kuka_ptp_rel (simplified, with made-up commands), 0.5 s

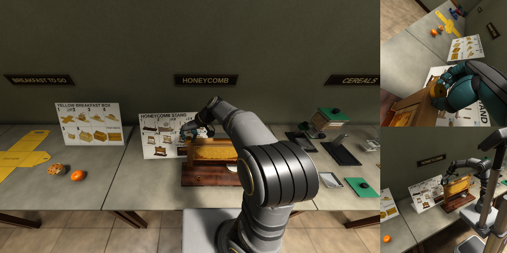R joints -45 8 -38 108 47 61 -92, 427 164 299, 0 -1 -100, 22 98 -1, 22, tips 11 22 104, 21 56 105, 5 55 105. Torso joints 589. Base. Head 0 45. Camera 21 159 783, 71 0 -71, 0 -100 0

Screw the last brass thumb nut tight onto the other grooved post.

PTP_REL {A1 6.37, A2 -9.86, A3 19.92, A4 9.46, A5 -50.07, A6 -21.03, A7 85.51}
GRIP(6.9)
SET_thumb({thumb_x 1.2, thumb_y 0.2, thumb_z 0.0})
SET_index({index_x 0.1, index_y -1.2, index_z -0.4})
SET_middle({middle_x -0.3, middle_y 0.6, middle_z 0.2})
